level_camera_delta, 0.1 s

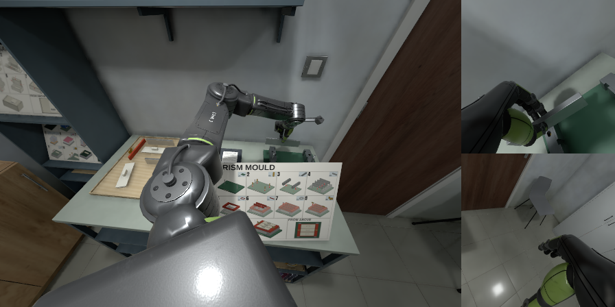R 437 219 -303, 0 100 0, 91 0 42, 96, tips 15 -12 123, 21 106 124, 4 106 125, -13 107 122, -28 104 102. L 266 480 619, -1 100 1, -13 1 -99, 5, tips 15 -35 124, 24 -55 125, 6 -55 126, -10 -43 56, -22 -42 50. Base. Head 66 43. Camera 1429, 0 68 73, 100 0 0

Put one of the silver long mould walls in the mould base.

R500500499t500500500 L538516485500500500495t502480493i498510496m500509495r500501500l500500500 B500500500
